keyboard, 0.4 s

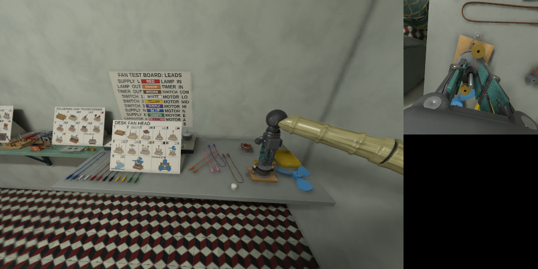R 338 446 574, 0 100 0, 6 0 100, 28. Base. Camera 557, 0 46 89, 100 0 0

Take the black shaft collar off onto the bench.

> x20
